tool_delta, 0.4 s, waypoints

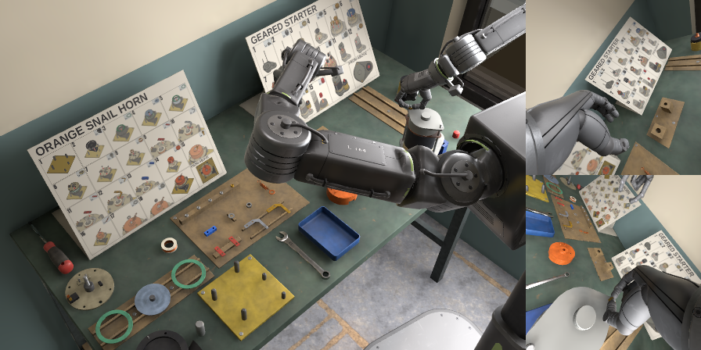R 364 984 1111, 3 100 1, -96 2 27, 0, tips 15 30 89, 15 49 92, 6 36 54, -8 34 50, -18 34 45. L 65 892 1052, 0 100 0, 25 0 -97, 37, tips 13 -14 105, 20 -64 105, 6 -64 106, -8 -34 55, -18 -32 50. Base. Camera 1164, -1 74 67, 100 1 0

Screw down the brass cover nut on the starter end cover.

R500500500499501578500t501508496i502489494m500500499r500501499l500501498 L500501500500500500499t501500500i500500500m500500500r500500500l500500499 B500500500
